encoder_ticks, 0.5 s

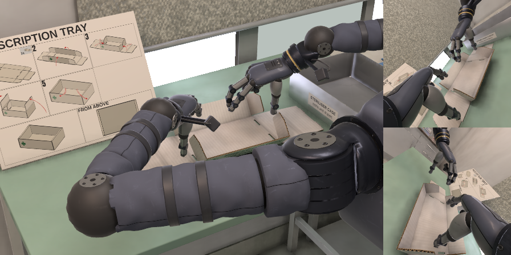R joints 86 42 -93 104 83 -33 -6, 555 -30 103, 21 19 -96, 36 90 25, 96, tips 15 -8 124, 24 102 125, 6 103 125, -10 40 66, -22 39 59. L joints 76 66 -86 115 76 -25 6, 541 159 110, 27 -28 -92, -62 68 -39, 95, tips 15 8 124, 24 -101 125, 6 -102 125, -10 -40 66, -21 -39 60. Torso joints 675. Base. Camera -473 782 882, 72 -44 -54, -53 -84 -1
3023,2524,988,3229,2997,1675,1976,96,15,-8,124,24,102,125,6,103,125,-10,40,66,-22,39,59,2915,2794,1074,3359,2907,1758,2114,95,15,8,124,24,-101,125,6,-102,125,-10,-40,66,-21,-39,60,675,0,0,2048

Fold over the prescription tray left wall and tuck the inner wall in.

3009,2513,1015,3348,2656,1510,2490,88,15,-3,125,23,100,125,6,99,125,-10,40,66,-21,39,59,2738,2832,1195,3415,2481,1780,2487,81,15,0,125,24,-96,126,6,-96,126,-10,-40,67,-21,-40,60,675,0,0,2048
